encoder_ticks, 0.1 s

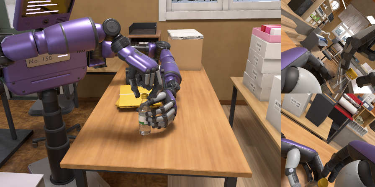R joints 113 0 -89 77 -98 69 -135, 765 221 1161, 0 -3 -100, 81 59 -1, 37, tips 26 50 217, 42 113 219, 11 113 219, -17 70 110, -38 71 101. L joints 84 67 -99 106 25 20 140, 764 229 1060, -8 -99 -10, -100 8 0, 51, tips 25 -41 218, 36 -117 219, 7 -119 219, -22 -119 212, -48 -118 191. Torso joints 416. Camera 1604 -467 1616, -72 57 -39, 63 78 -2
3337,2054,1032,2928,938,2832,512,37,26,50,217,42,113,219,11,113,219,-17,70,110,-38,71,101,3003,2806,922,3249,2329,2279,3635,51,25,-41,218,36,-117,219,7,-119,219,-22,-119,212,-48,-118,191,416

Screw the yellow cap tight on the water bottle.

3298,2080,1071,2911,1003,2785,301,37,27,49,217,42,114,219,11,113,219,-17,70,114,-38,70,102,3005,2807,922,3249,2329,2280,3637,36,26,-59,214,36,-106,217,7,-114,218,-21,-117,212,-48,-117,191,415
